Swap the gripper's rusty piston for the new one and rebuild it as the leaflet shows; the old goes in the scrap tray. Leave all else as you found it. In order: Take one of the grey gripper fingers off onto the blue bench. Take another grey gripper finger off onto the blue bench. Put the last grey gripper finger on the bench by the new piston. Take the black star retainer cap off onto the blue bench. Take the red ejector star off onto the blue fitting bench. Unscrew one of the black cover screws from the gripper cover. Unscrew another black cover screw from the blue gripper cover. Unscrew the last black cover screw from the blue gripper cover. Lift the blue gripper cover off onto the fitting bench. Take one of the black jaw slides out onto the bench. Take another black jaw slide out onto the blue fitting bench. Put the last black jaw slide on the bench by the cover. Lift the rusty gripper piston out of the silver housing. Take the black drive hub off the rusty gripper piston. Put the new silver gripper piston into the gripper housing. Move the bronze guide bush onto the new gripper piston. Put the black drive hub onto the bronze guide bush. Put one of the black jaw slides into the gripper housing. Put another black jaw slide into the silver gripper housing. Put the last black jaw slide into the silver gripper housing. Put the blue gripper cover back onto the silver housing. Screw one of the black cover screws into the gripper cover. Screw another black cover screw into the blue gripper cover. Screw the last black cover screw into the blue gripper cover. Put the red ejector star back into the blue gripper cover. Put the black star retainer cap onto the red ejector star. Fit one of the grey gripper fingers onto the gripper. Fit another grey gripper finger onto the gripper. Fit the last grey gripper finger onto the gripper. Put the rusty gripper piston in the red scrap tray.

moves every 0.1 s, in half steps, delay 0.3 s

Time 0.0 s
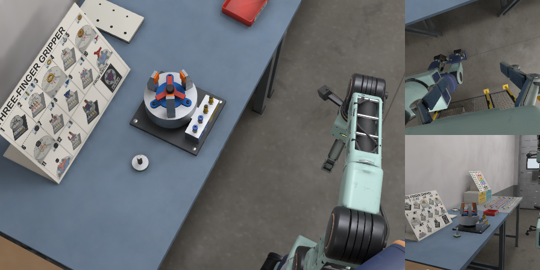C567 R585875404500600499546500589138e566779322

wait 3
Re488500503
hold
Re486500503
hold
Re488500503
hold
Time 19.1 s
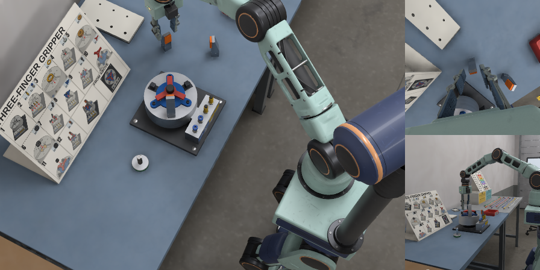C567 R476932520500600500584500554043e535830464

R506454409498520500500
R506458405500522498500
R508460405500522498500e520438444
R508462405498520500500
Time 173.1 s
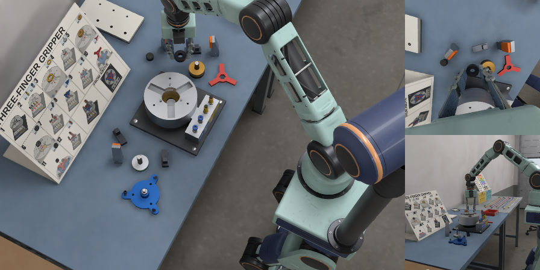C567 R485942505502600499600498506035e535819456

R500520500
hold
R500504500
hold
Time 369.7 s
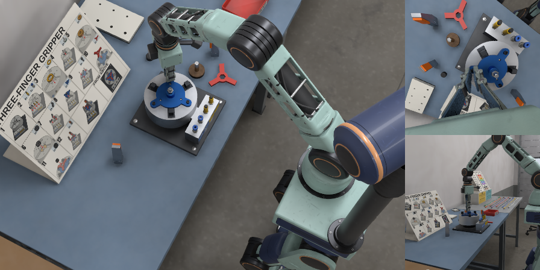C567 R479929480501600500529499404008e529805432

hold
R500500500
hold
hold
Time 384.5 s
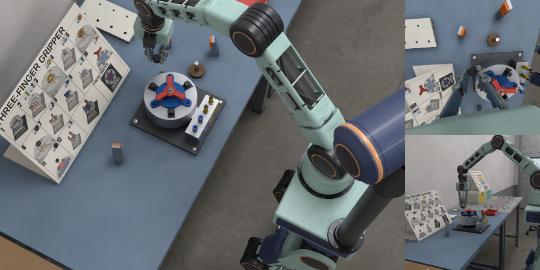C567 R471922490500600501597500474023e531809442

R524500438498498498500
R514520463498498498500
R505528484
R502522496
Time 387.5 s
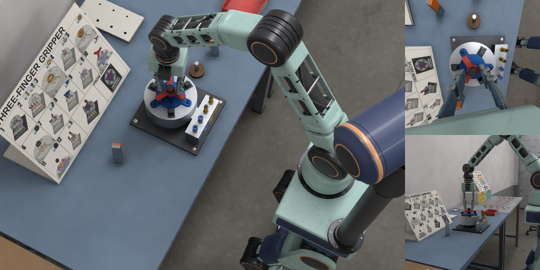C567 R480922467501600500598499479040e538797430

R483464485500496500505
R466480466500496500500
R450498449500496500500
R438514438500494500497
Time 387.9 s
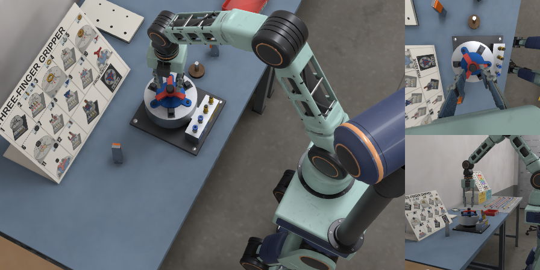C567 R479915466500600500598500480040e540795428

R433524432500494498500
R431532431500494500500
R433534432500494500500e453530491
R437536434500494502500
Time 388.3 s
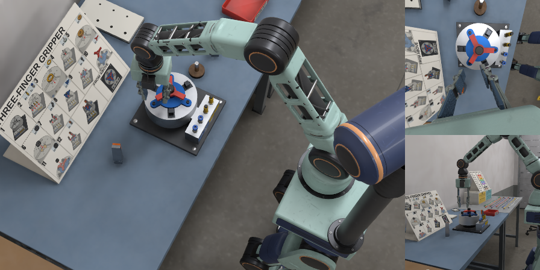C567 R468916455501600500599499483043e536796425

R435538434500494502500
R440540438500494502500
R444536444500494502500
R457528457
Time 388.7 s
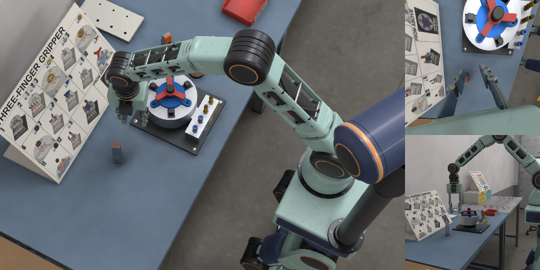C567 R454923440501600500599499488042e525803422

R470518470498496500500
R485510485
R496504496500500502500
hold
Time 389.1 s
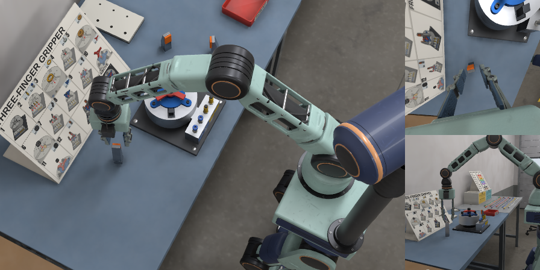C567 R443930429501600501600499491042e516811418

hold
R500512498
R500526498
R500542498
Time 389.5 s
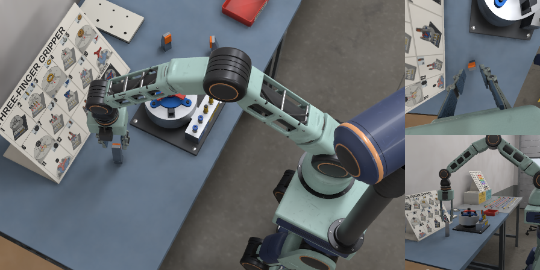C567 R442931428501600500600499492042e514812417

R500550500
R500546500
R500532500
R500516500
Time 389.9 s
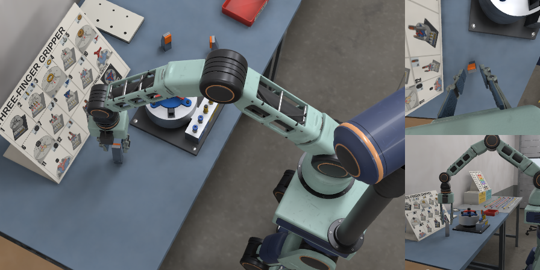C567 R442938427501600500600499492042e513814417

hold
hold
R500498500500500500460
R500498500500500500460
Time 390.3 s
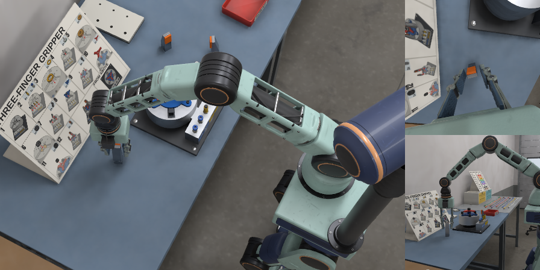C567 R442944427501600500600499492042e510818417

R500500500500500500460
R500500500500500500466
hold
hold
hold
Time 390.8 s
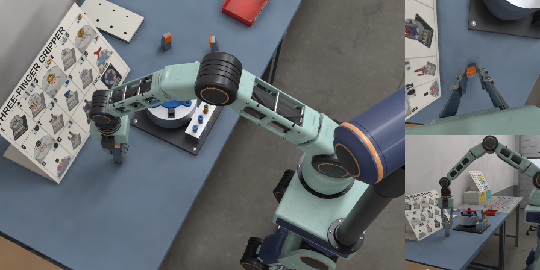C567 R442943427501600500600499492024e510818417

hold
R502484504
R509466507500498500500
R523448516500496500500
R540438525500496500500
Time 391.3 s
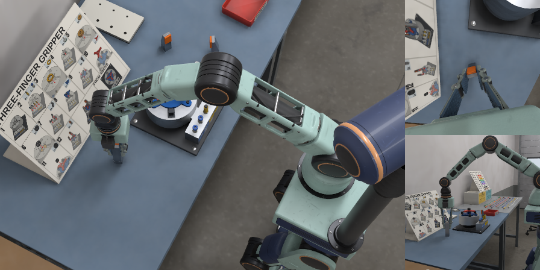C567 R442943427501600500600499492023e510818417

R552432535498494500500
R559434538498494498500
R563438542500494498500
R565440542500494498500e563454514
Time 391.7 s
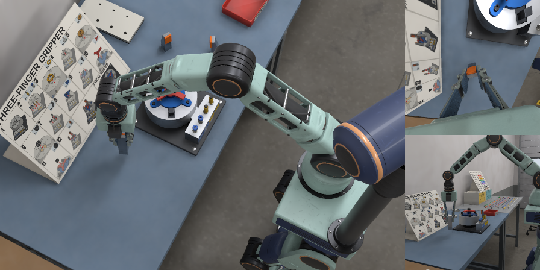C567 R448932432500600500600500495023e517810418

R567442544500494498500
R567446546500494498500
R567454546500494498500
R565462546500494498500
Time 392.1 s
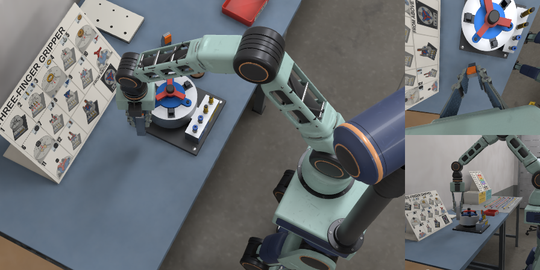C567 R462918441500600500600500499023e530799421

R557480538500494498500
R542498527
R523516514
R509524507
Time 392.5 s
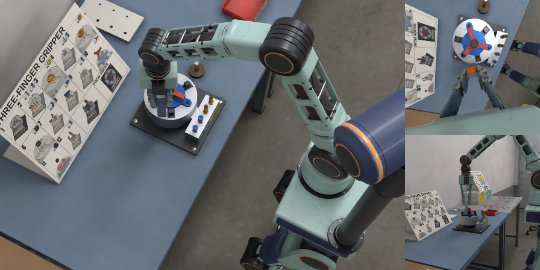C567 R476909451500600500600500504023e543791422

R502518502
R500506500500498500500
hold
hold
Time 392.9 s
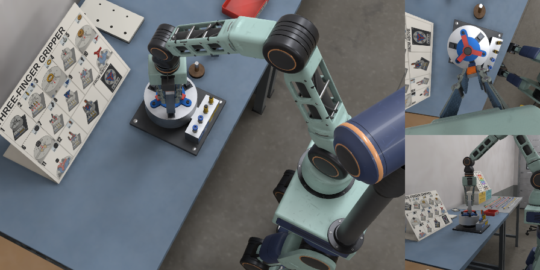C567 R481912454501600500600499505023e545790423

hold
R498502498
R498504498
R500506498
R500508500
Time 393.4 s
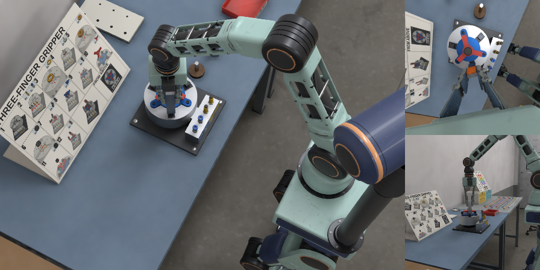C567 R481912454501600500600499506023e545791423

R500510500
R500510500
R500510500
R500510500
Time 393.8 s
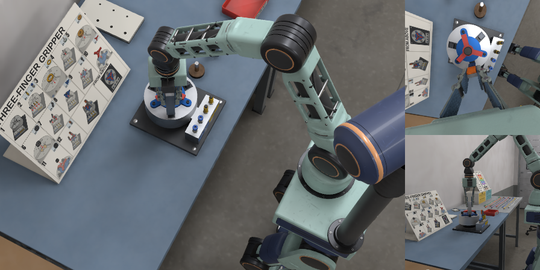C567 R480914453501600500600499506023e544791424

R500510500
R500510500
R500510500
R500510500
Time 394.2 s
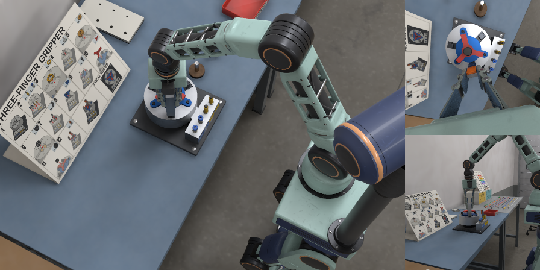C567 R481916453501600500600499506023e543792424

R500510500
R500510500
R500510500
hold
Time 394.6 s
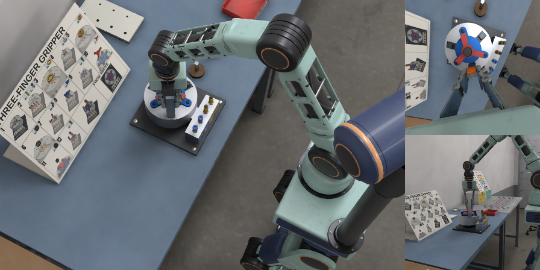C567 R481918453501600500600499506023e542792425

hold
R500506500
R500504500500500500519
R500502500
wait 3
